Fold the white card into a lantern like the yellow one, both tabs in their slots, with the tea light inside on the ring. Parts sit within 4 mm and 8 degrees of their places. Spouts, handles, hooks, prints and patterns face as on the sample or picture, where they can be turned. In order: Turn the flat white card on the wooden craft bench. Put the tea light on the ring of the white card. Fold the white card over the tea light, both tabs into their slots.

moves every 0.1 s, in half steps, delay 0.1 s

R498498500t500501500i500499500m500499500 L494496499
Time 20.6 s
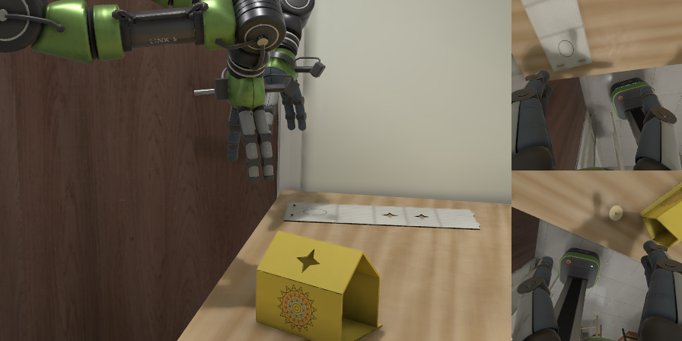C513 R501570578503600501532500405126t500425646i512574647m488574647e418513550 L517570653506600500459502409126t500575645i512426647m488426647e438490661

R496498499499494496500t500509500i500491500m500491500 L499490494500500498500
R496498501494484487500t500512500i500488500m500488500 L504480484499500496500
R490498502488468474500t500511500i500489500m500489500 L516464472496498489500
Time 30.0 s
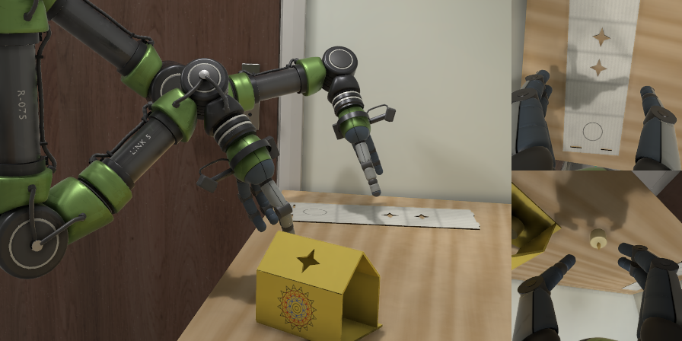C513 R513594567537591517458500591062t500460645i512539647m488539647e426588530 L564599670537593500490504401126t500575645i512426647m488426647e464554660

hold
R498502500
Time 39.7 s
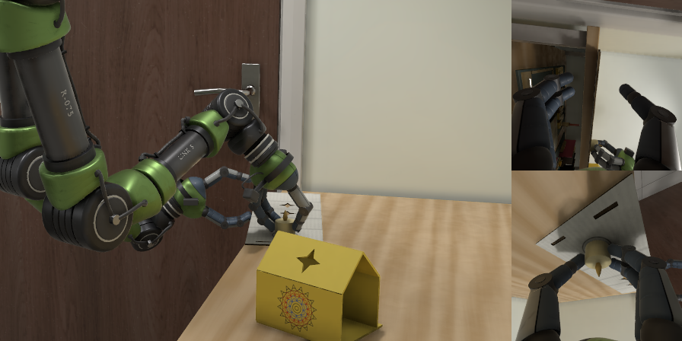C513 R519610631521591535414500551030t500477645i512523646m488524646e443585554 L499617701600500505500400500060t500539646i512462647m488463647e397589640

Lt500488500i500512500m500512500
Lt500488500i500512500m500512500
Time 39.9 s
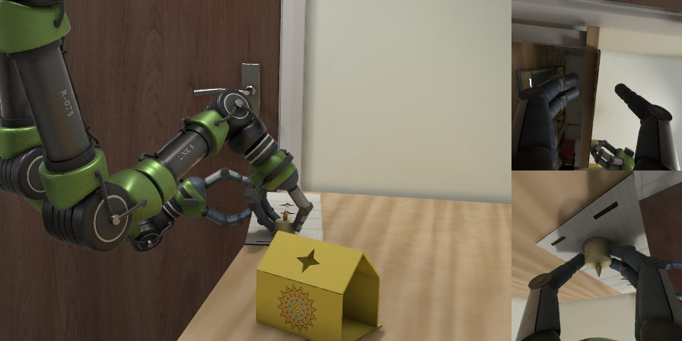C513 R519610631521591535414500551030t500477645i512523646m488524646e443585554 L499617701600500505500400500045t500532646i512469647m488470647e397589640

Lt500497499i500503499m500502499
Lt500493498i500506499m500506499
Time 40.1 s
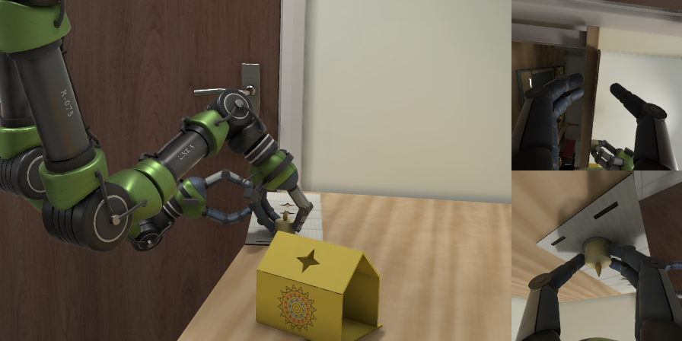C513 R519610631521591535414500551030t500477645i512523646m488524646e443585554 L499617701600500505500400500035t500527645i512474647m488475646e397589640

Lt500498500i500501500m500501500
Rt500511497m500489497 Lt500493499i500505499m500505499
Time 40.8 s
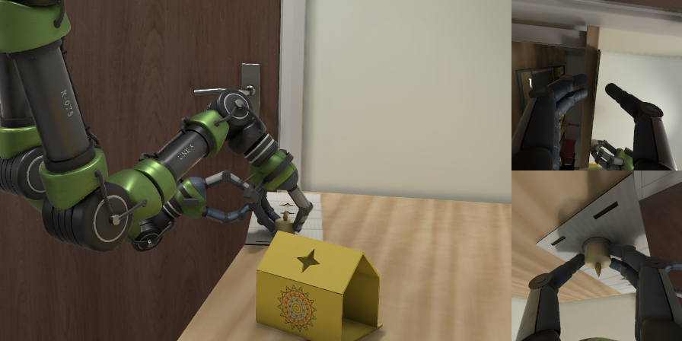C513 R518610631521591535414500551032t500476645i512524647m488525647e443585554 L499617701600500505500400500024t500520645i512479646m488480646e397589640

Rt500498500i500503500m500503500 Lt500501500i500500501m500500501
Rt500496499i500504499m500504499 Lt500503501i500499501m500498501
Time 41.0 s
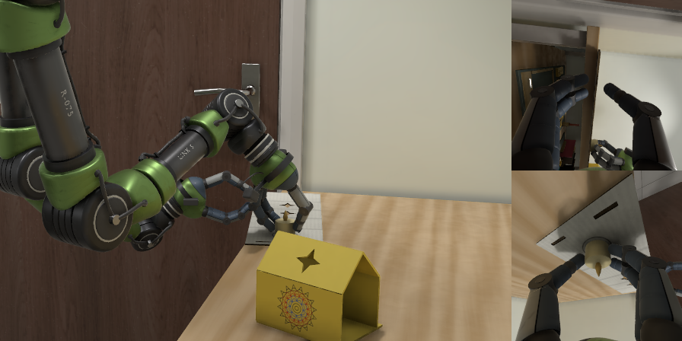C513 R519610631521591535414500551034t500475645i512525646m488526647e443585554 L499617701600500505500400500019t500517644i512481646m488482646e397589640

Rt500492500i500507500m500507500 Li500498501m500497501
hold
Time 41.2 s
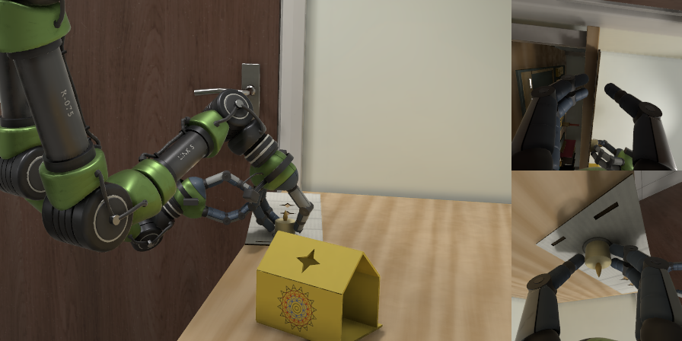C513 R519610631521591535414500551043t500470645i512529646m488530646e443585554 L499617701600500505500400500025t500521645i512480647m488479647e397589640

hold
hold
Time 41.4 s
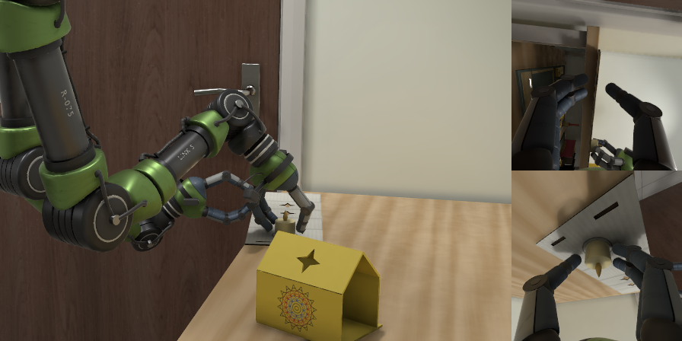C513 R519610631521591535414500551048t500467645i512532646m488532647e443585554 L499617701600500505500400500025t500522645i512479647m488479647e397589640

Rt500499500i500502500
R497490495
R495474491
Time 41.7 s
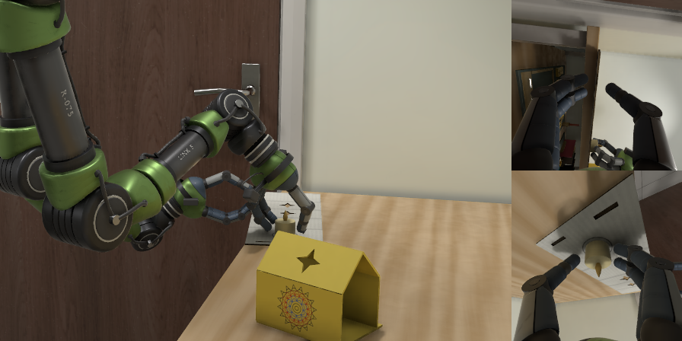C513 R518609631521591535414500551049t500467645i512533646m488533647e443585554 L499617701600500505500400500025t500522645i512479647m488479647e397589640

R492450487
R489426480
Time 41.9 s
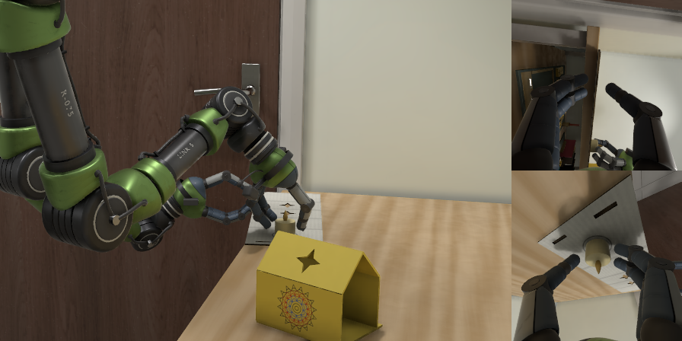C513 R518605630521591535414500551049t500467645i512533646m488533647e443585554 L499617701600500505500400500025t500522645i512479647m488479647e397589640

R499414482498498500500
R523414485494498501500
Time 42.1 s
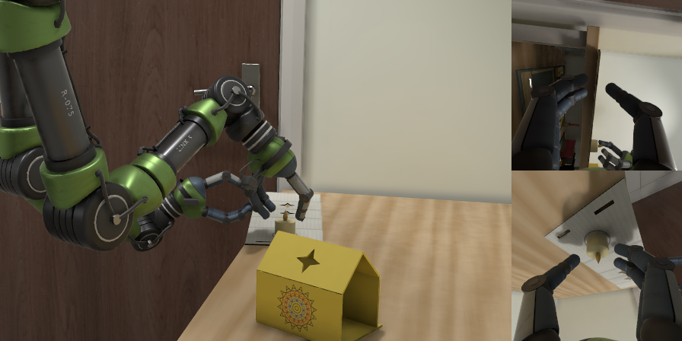C513 R517600629521591535414501551049t500467645i512533646m488533647e444585555 L499617701600500505500400500025t500522645i512479647m488479647e397589640

R556434494486496502500
R588466504479496503500
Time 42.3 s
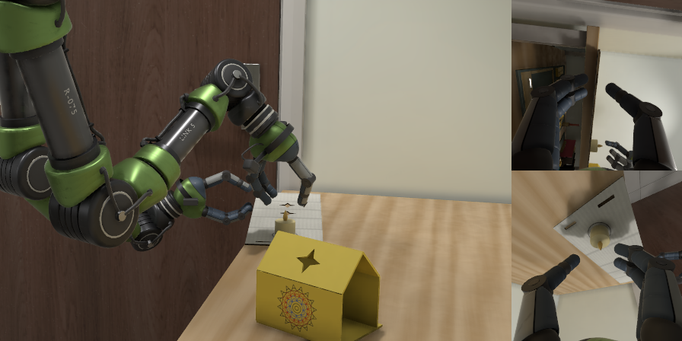C513 R521594628521592533413502550049t500467645i512533646m488533647e448583558 L499616701600500505500400500025t500522645i512479647m488479647e397589640

R610498511475494504500
R621518513473494504500
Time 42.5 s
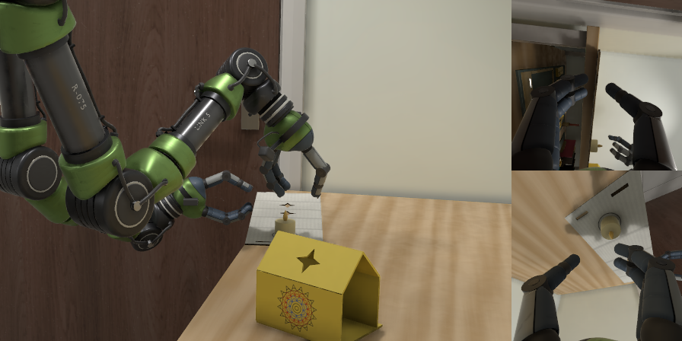C513 R529593629519595526413504548049t500467645i512533646m488533647e454580563 L499617701600500505500400500025t500522645i512479647m488479647e397589640

R621530513473494506500
R621536515472494508500
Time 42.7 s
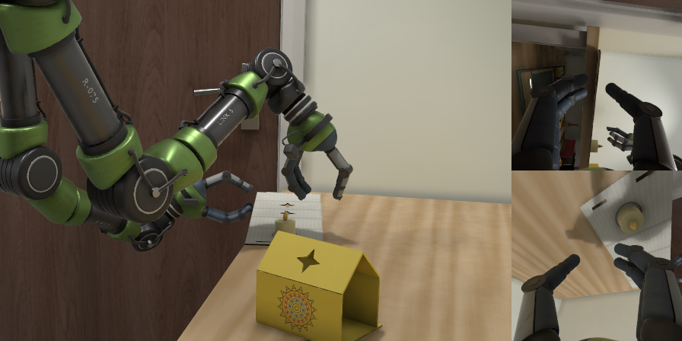C513 R539595630517597519412506546049t500467645i512533646m488533647e461575568 L499617701600500505500400500025t500522645i512479647m488479647e397589640

R621534519472492510500
R616524520468488511500
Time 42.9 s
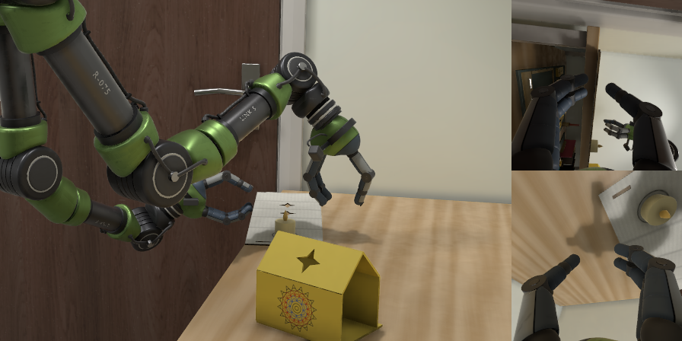C513 R549598631513598511411507544049t500467645i512533646m488533647e468569573 L499617701600500505500400500025t500522645i512479647m488479647e397589640

R599520517470488510500
R569520511477488507500
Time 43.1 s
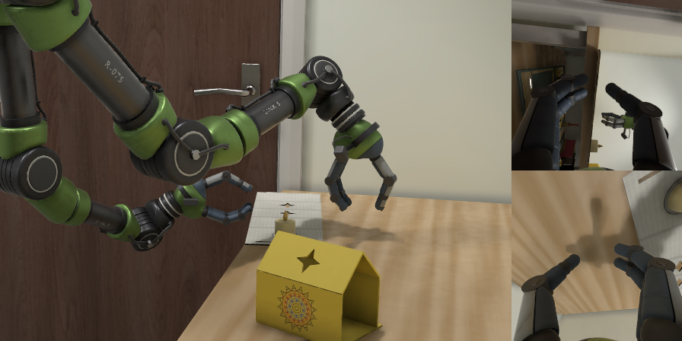C513 R560601633509600501408508539049t500467645i512533646m488533647e476561579 L499617701600500505500400500025t500522645i512479647m488479647e397589640

R538520504485492504500
R516514498494494501500
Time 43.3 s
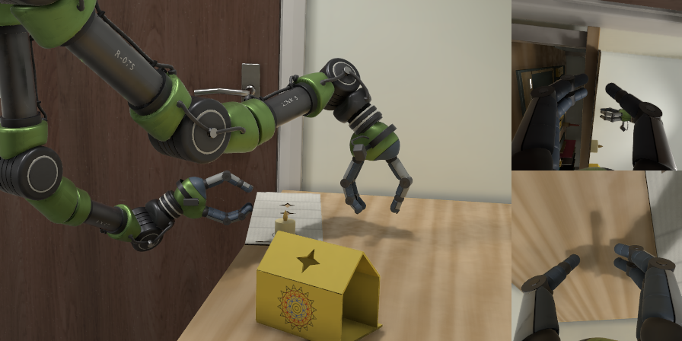C513 R563603634508600497407508537049t500467645i512533646m488533647e479556582 L499617701600500505500400500025t500522645i512479647m488479647e397589640

hold
hold
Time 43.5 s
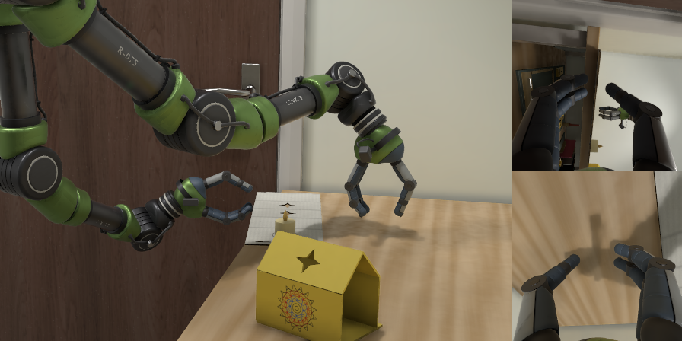C513 R563603634508600497407509536049t500467645i512533646m488533647e480555582 L499617701600500505500400500025t500522645i512479647m488479647e397589640

hold
Rt500499500m500501500
Rt500489502i500511502m500511502
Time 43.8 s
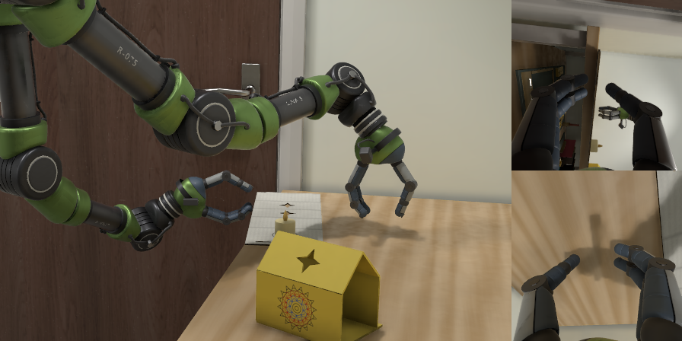C513 R563603634508600497407509536049t500466645i512533646m488533647e480555582 L499617701600500505500400500025t500522645i512479647m488479647e397589640

Rt500469500i500530500m500531500
Rt500444490i500551492m500551492
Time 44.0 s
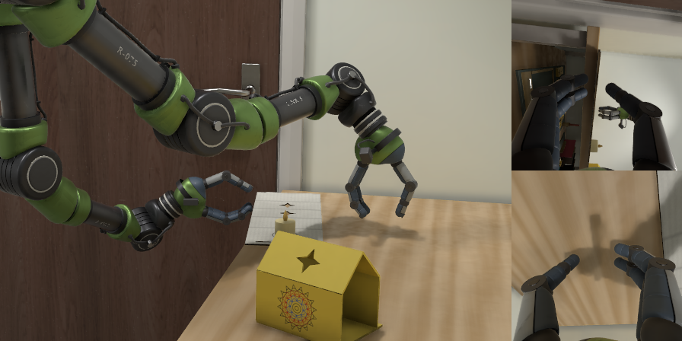C513 R563603634508600497407509536072t500455647i512544648m488544648e480555582 L499617701600500505500400500025t500522645i512479647m488479647e397589640

Rt500445482i500557482m500556482
Ri500542481m500542481
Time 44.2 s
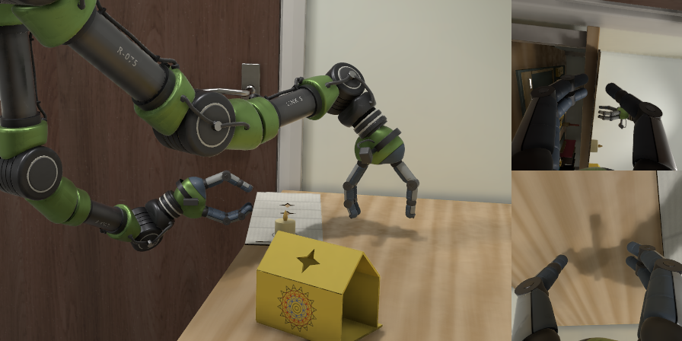C513 R563603634508600497407509536126t500416640i512580642m488580642e480555582 L499617701600500505500400500025t500522645i512479647m488479647e397589640

Rt500481487
hold
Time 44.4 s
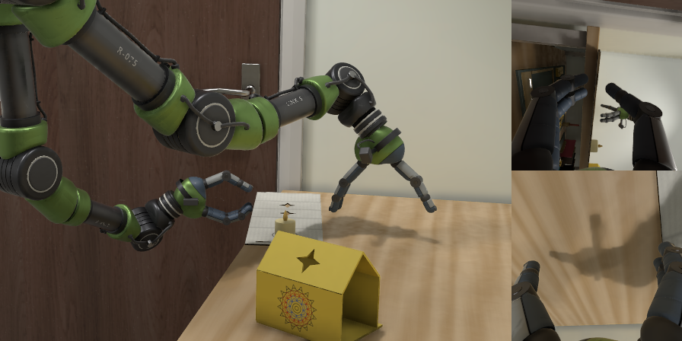C513 R563603634508600497407509536126t500401630i512599631m488600631e480555582 L499617701600500505500400500025t500522645i512479647m488479647e397589640

hold
R487512508 L512498498t500496500i500505500m500505500
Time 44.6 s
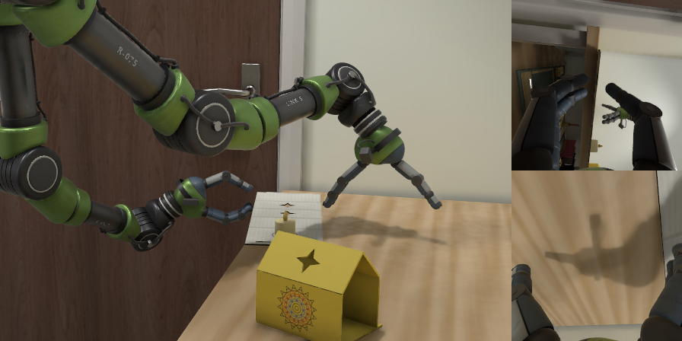C513 R563603634508600497407509536126t500399628i512600630m488602629e480555582 L499617701600500505500400500025t500522645i512479647m488479647e397589640

R475524518 L527498498t500495500i500506500
R463540531 L538498500t500495500m500506500
